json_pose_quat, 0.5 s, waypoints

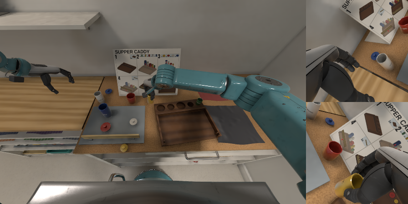R 522 18 934, 1 0 -100, 89 46 1, 30, tips 16 22 124, 21 67 125, 4 68 125. L 524 450 1002, 0 -1 -100, -91 42 0, 70, tips 15 -4 125, 21 -90 126, 4 -89 125. Base. Head 0 52. Camera 143 0 1357, 62 0 -79, 0 -100 0
{"right": {"position": [0.522, 0.018, 0.934], "rotation": [0.004, 0.521, 0.854, 0.004], "gripper": 0.030, "thumb": [0.016, 0.022, 0.124], "index": [0.021, 0.067, 0.125], "middle": [0.004, 0.068, 0.125]}, "left": {"position": [0.524, 0.450, 1.002], "rotation": [0.002, 0.538, -0.843, 0.003], "gripper": 0.070, "thumb": [0.015, -0.004, 0.125], "index": [0.021, -0.090, 0.126], "middle": [0.004, -0.089, 0.125]}, "base": [0.000, 0.000, 0.000], "head": [0.002, 0.907]}

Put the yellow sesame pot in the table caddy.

{"right": {"position": [0.533, -0.174, 0.936], "rotation": [0.005, 0.560, 0.828, 0.001], "gripper": 0.016, "thumb": [0.016, 0.036, 0.121], "index": [0.020, 0.061, 0.123], "middle": [0.004, 0.061, 0.123]}, "left": {"position": [0.523, 0.451, 1.002], "rotation": [0.002, 0.538, -0.843, 0.002], "gripper": 0.071}, "head": [0.000, 0.907]}
